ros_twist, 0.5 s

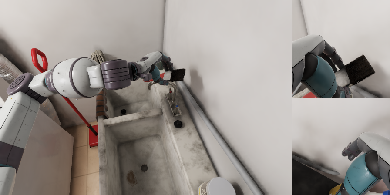R 660 -212 584, 0 0 -100, 100 0 0, 119, tips 21 -14 152, 30 130 154, 6 130 155. L 645 611 311, 59 -2 -81, -45 -84 -31, 46, tips 22 -25 153, 30 -91 154, 6 -91 154. Camera 483 192 764, 9 58 -81, 98 -21 -4

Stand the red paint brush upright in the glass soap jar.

right_twist: {linear: {x: 0.000, y: 0.000, z: 0.000}, angular: {x: 0.00, y: 0.00, z: 0.00}}
right_gripper: {position: 0.119}
right_thumb: {thumb_x: 0.000, thumb_y: 0.000, thumb_z: 0.000}
right_index: {index_x: 0.000, index_y: 0.000, index_z: 0.000}
right_middle: {middle_x: 0.000, middle_y: 0.000, middle_z: 0.000}
left_twist: {linear: {x: 0.026, y: 0.227, z: 0.046}, angular: {x: -0.27, y: -0.52, z: 0.39}}
left_gripper: {position: 0.031}
left_thumb: {thumb_x: 0.000, thumb_y: 0.000, thumb_z: 0.000}
left_index: {index_x: 0.000, index_y: 0.000, index_z: 0.000}
left_middle: {middle_x: 0.000, middle_y: 0.000, middle_z: 0.000}
